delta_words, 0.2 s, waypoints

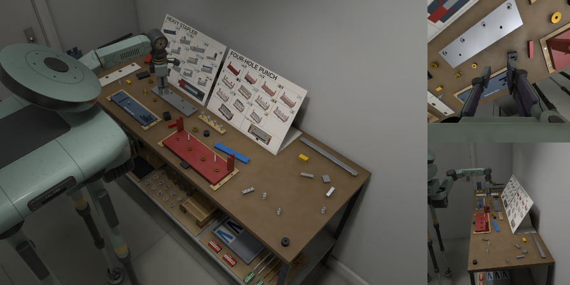R -226 1059 1323, 0 100 0, 25 0 -97, 32. Base. Camera 1201, 0 73 68, 100 0 0

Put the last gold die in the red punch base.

R right 0 B505532499
